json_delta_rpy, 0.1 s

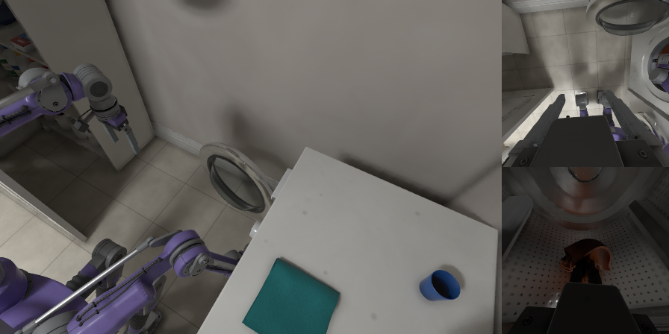R 413 -616 329, -11 -80 -59, -99 14 0, 9. L 426 51 831, 0 0 -100, 0 -100 0, 80. Camera 123 -547 1527, 51 26 -82, 49 -87 3

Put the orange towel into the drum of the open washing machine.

{"right": {"rotation": {"roll": 0.1, "pitch": 0.0, "yaw": 0.2}, "grip": 0.61}}
